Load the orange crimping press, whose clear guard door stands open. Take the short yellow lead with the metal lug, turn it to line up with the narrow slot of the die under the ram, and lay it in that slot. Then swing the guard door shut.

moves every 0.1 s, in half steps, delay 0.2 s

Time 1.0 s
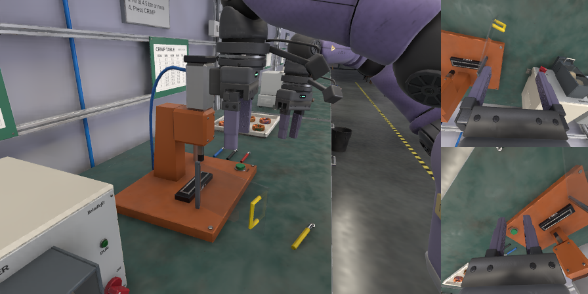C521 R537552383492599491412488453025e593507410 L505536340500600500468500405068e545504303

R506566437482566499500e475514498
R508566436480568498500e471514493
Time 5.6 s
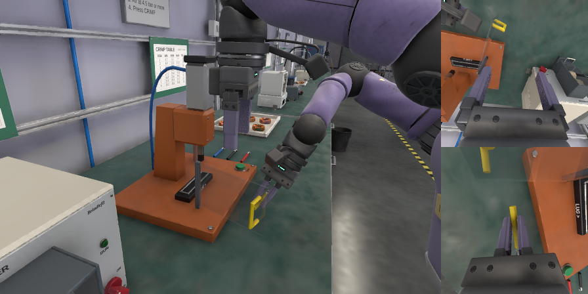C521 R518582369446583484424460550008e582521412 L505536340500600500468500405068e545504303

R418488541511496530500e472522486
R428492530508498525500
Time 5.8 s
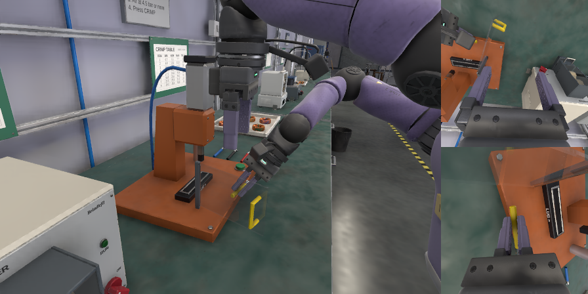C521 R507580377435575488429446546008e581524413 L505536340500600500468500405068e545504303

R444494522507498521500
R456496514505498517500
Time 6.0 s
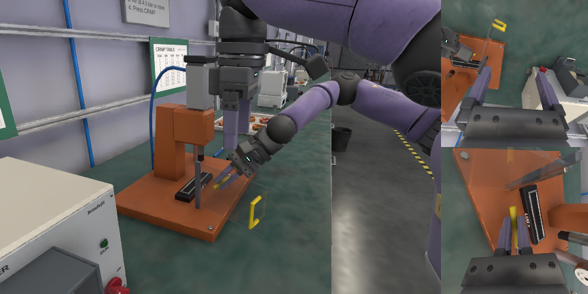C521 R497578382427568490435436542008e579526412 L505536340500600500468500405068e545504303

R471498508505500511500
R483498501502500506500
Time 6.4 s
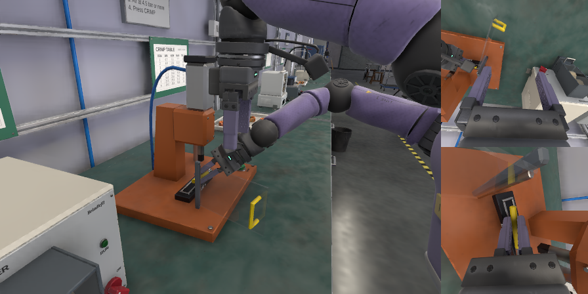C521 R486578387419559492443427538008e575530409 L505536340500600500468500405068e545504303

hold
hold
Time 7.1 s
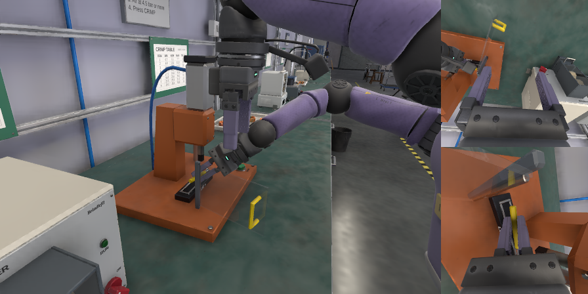C521 R485578387419558492444427538008e574530409 L505536340500600500468500405068e545504303

R496502502
R489506505501500502500
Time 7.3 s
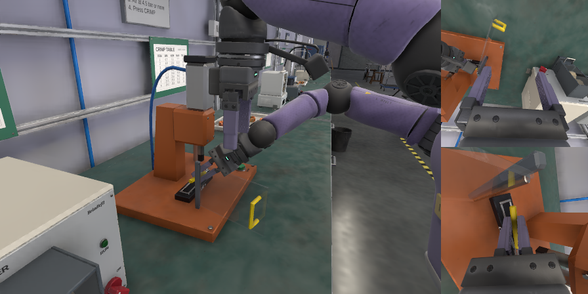C521 R485578386419558492444427538008e574531409 L505536340500600500468500405068e545504303

R493508503
R500508500500500500510e491520495
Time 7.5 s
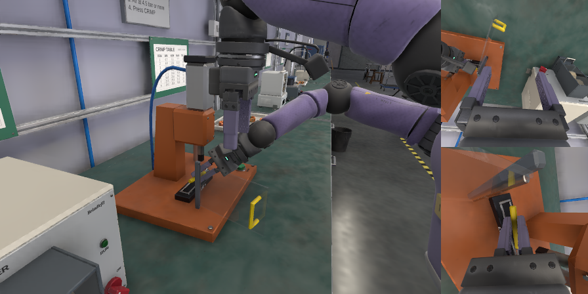C521 R485578387419558492444427538008e574531408 L505536340500600500468500405068e545504303

R505506496500500500505e495516498
hold
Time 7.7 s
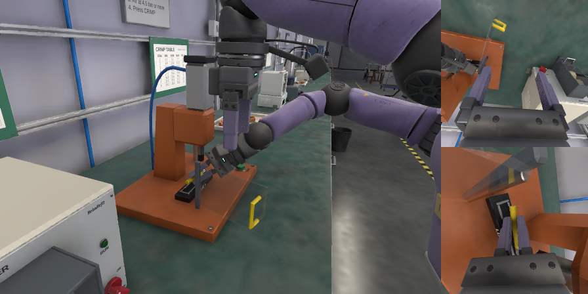C521 R483579388419558492444426538008e573532408 L505536340500600500468500405068e545504303

hold
R504498498
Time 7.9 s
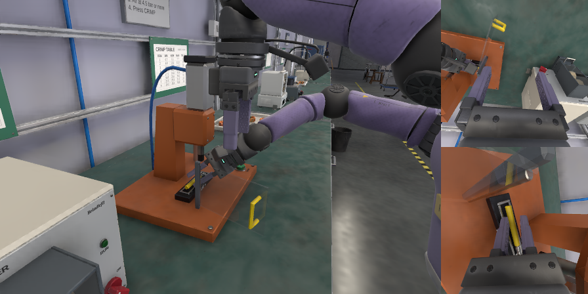C521 R483580387419558492444426538018e573533408 L505536340500600500468500405068e545504303

hold
hold
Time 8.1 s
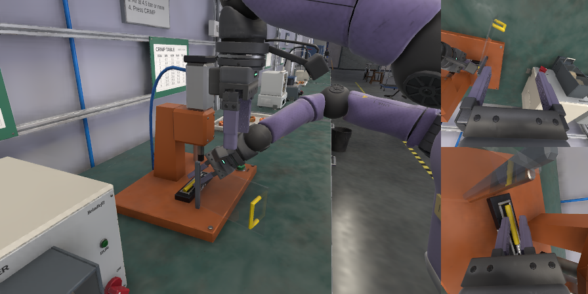C521 R483580387419558492444426538013e573533408 L505536340500600500468500405068e545504303

hold
R515492494 L504512500504500500460
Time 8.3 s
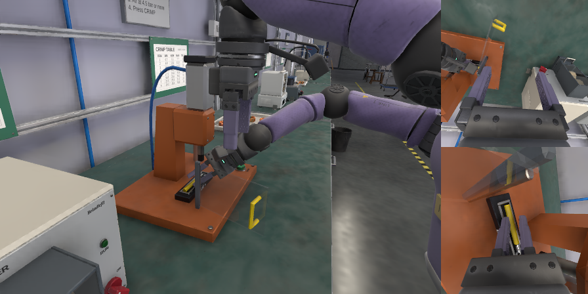C521 R483580388419558492444426538013e573533408 L505536340500600500468500405068e545504303

R528484495 L504528505513500499460
R549480512499500498500 L502548510521500498460e473524462
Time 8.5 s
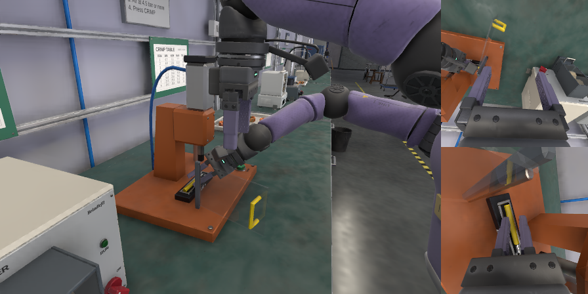C521 R483580387419558492444426538013e573533408 L505536340500600500468500405068e545504303

R569478536500502494500 L501568517531500496500e463540448
R582476561500502489500e570482547 L499586524539500494460
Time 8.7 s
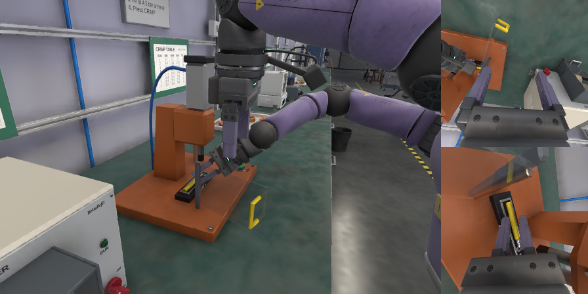C521 R486578387419558492444426538013e575532410 L505539341501600504468504405068e545504300

R585472577501500487500e582486546 L501594528543500495460
R582466587501500487500e582498539 L506588530542500495500
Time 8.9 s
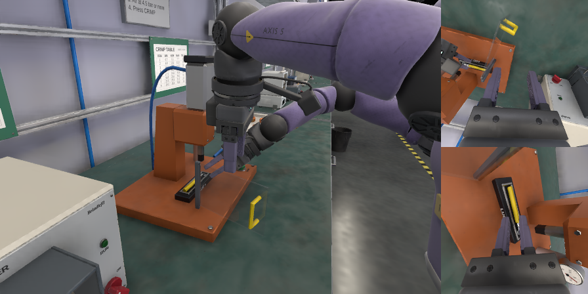C521 R495575393420560493442428539013e581530415 L505549344503598519468519407032e541508294

R576464587503500486540e578504530 L513574531536500498500
R568466578503498486540e561510520 L528550540528498504500
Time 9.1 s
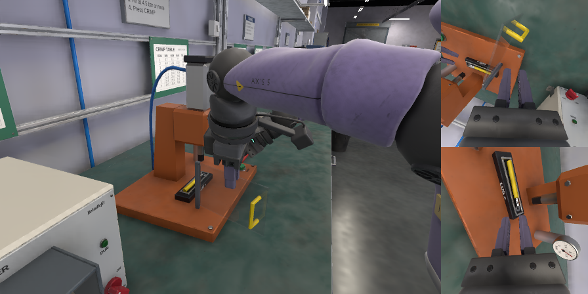C521 R505572402423564493439431538013e591528420 L505560347505594534469534411004e538513287

R557468567501498487540e544510512 L539524551518498507500
R540476548501498491540e524504505 L542508558511498511500
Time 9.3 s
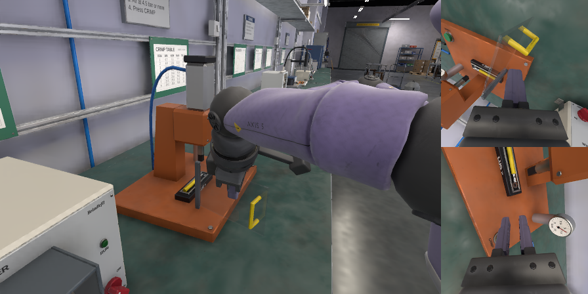C521 R513568412427568493435434538013e601529424 L507567352506589546469545416000e535518283

R523486529502500495540 L538502564508496514500
R510492513 L527500569506496515500
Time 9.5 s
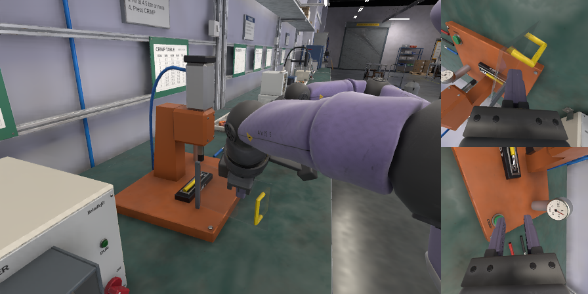C521 R518564418429571493432436537034e608530426 L511569358502586551468549419000e535519283

L515498572506496515500
R503498497 L502498575504494516500
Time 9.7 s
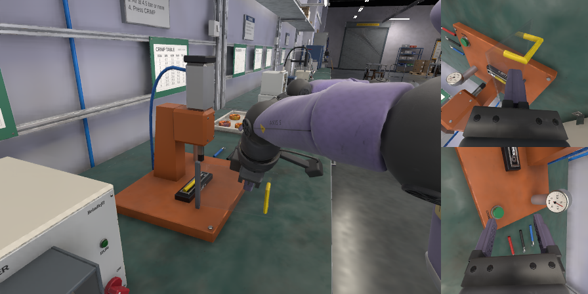C521 R520564421431572493431437537063e610530426 L515570366497585553467549419000e536517287

L491498576503494516500
L478496570503496518500
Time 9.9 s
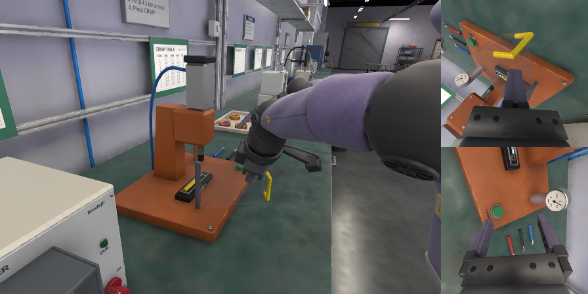C521 R520563421431572493431437537067e610530426 L516570374492584554466549420000e537515294

R501498497 L468496563503496518500
L464498552502496514500
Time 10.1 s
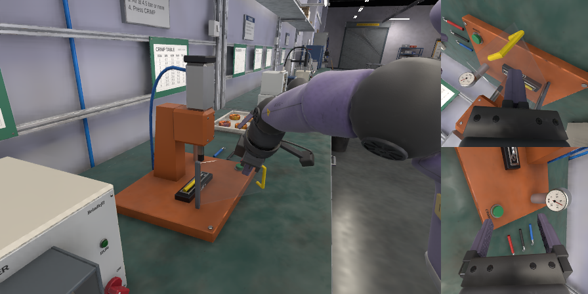C521 R520563421431572493431437537067e610530426 L514570383485582555464547419000e538515302

L461498542501496513500
L467498529500496511500
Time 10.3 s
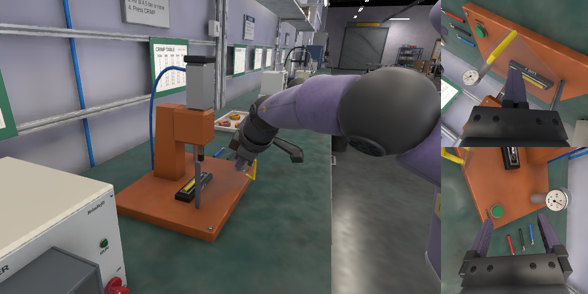C521 R520563421431572494431437537067e610530426 L511570390480581555462546419000e539517310

L473498518500496511500
L482498508
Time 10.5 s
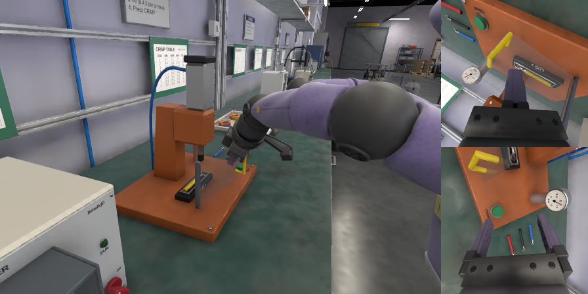C521 R520563421431572494431437537067e610530426 L507570394477580555462545419000e540521315

L490496502
L507494495501500502500
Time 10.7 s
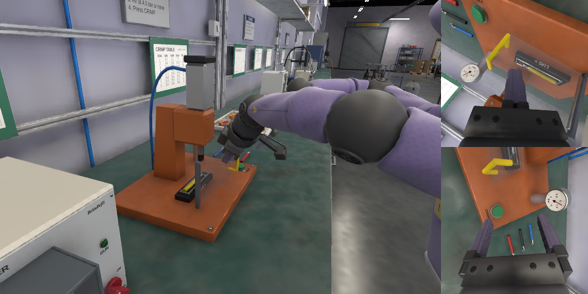C521 R520563421431572493431437537067e610530426 L503570397473579555461543418000e541524319

L522492486
L538482473e506456478
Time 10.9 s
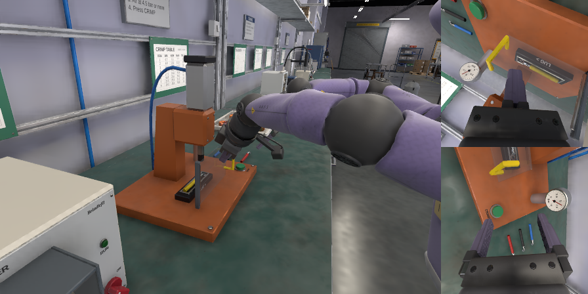C521 R520563421431572493431437537067e610530426 L502569397472579555461543418000e541525320

L554472464501500502540e513438469
L553468462500498500540
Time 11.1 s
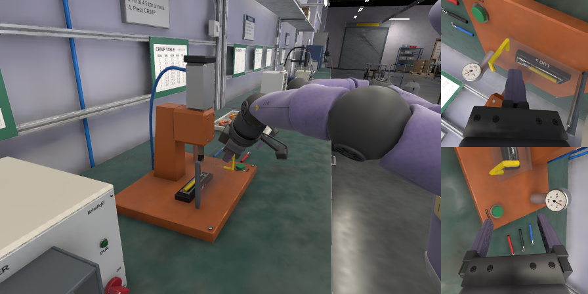C521 R520563421431572493431437537067e610530426 L505568396472579555461543419000e541523318

L543470464500500500540
L530478472500500500540
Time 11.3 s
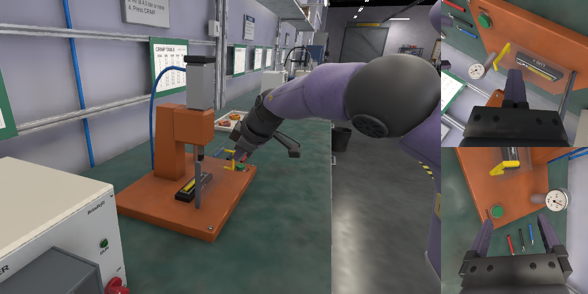C521 R520563421431572493431437537067e610530426 L511565392471578555461543419000e542515314

L519484483499500498540
L511492491499500498537
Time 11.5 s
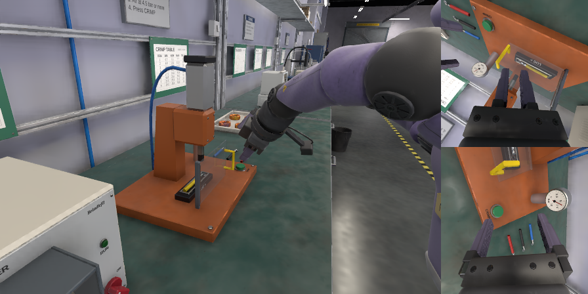C521 R520563421431572493431437537067e610530426 L515562388471578555461543419023e544509310

L505498496500500500500
hold
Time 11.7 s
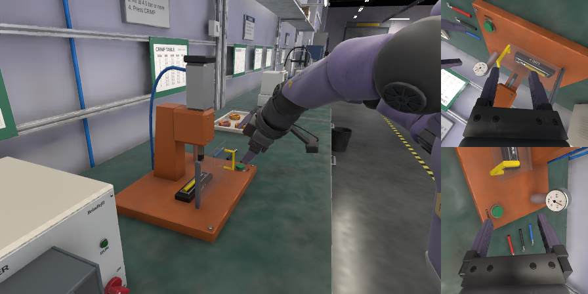C521 R520563421431572493431437537067e610530426 L517561387472579555461543418052e545507309

L503498497
hold
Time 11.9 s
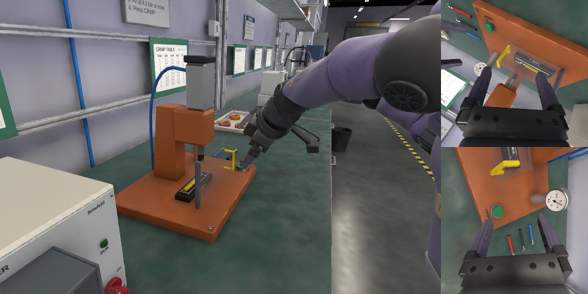C521 R520563421431572493431437537067e610530426 L517561387472579555461543418068e545507308

hold
L502498495
R501496497 L504496494
hold
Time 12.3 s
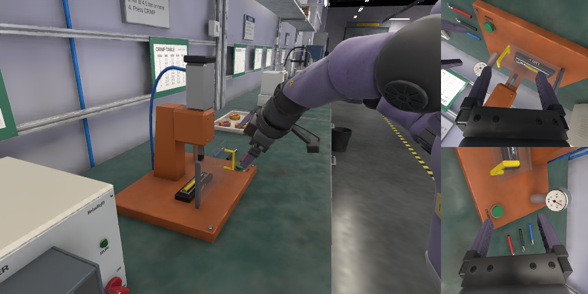C521 R520563421431572493431437537067e610530426 L517561387472579555461543418068e545507308

hold
hold
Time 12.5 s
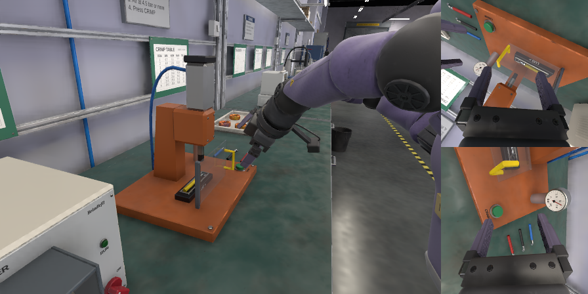C521 R520563421431572493431437537067e610530426 L517560387472579555461543418068e545506308

hold
hold
